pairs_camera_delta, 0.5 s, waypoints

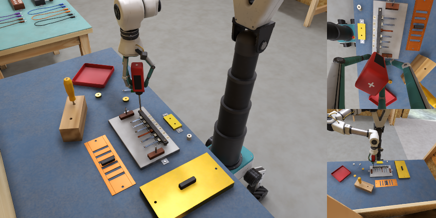R -112 -87 1054, -1 74 67, -99 6 -9, 24, tips 0 -43 198, 2 6 199, -4 5 198. Base. Camera 808, 0 -75 -67

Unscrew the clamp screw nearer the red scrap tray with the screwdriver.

position x=-1 y=-6 z=-5 rotation rx=+0.1 ry=+0.0 rz=+0.1 grip=+31 thumb thumb_x=+0 thumb_y=+45 thumb_z=-13 index index_x=-47 index_y=-33 index_z=-37 middle middle_x=+47 middle_y=-30 middle_z=-35 | base forward=+0 left=+0 turn_left=+0.0
